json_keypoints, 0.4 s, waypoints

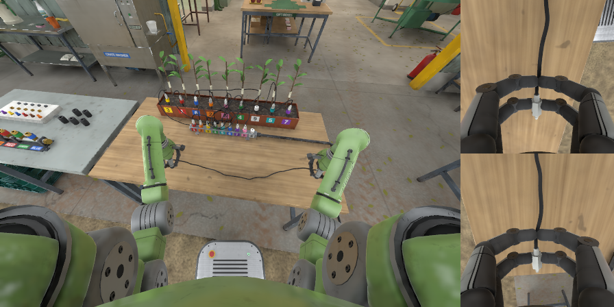R 452 -394 883, 10 2 -99, 99 -10 10, 0, tips 19 -7 129, 18 7 130, -18 11 128, -18 -13 128. L 506 275 880, 6 -4 -100, -99 8 -7, 0, tips 19 7 129, 18 -6 130, -18 -12 129, -18 12 127. Base. Head 0 55. Camera 104 0 1520, 57 0 -82, 0 -100 0
{"right": {"points": [440.7, -397.0, 1002.6, 442.6, -393.4, 882.3, 462.4, -395.4, 884.2], "thumb": [19.2, -7.4, 129.3], "index": [18.4, 6.8, 129.7], "middle": [-18.4, 10.8, 127.7], "ring": [-18.4, -12.7, 127.7]}, "left": {"points": [498.5, 279.2, 1000.1, 496.3, 275.5, 879.8, 516.1, 273.9, 881.1], "thumb": [18.7, 6.9, 128.6], "index": [18.4, -6.1, 129.5], "middle": [-18.4, -12.2, 128.7], "ring": [-18.4, 11.6, 127.2]}, "base": [0.0, 0.0, 0.000], "head": [0.001, 0.958]}

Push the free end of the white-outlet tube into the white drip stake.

{"right": {"points": [485.1, -356.5, 1034.2, 521.7, -323.0, 924.5, 539.9, -328.2, 930.8], "thumb": [18.4, 16.5, 108.3], "index": [18.4, -28.6, 94.8], "middle": [-18.4, -21.5, 99.8], "ring": [-18.4, 20.8, 100.3]}, "left": {"points": [524.8, 271.5, 1025.5, 548.9, 240.4, 911.7, 568.0, 243.2, 916.7], "thumb": [18.4, -15.2, 109.3], "index": [18.4, 28.1, 95.0], "middle": [-18.4, 22.5, 98.4], "ring": [-18.4, -21.5, 99.9]}, "base": [-0.2, 0.0, 0.000]}
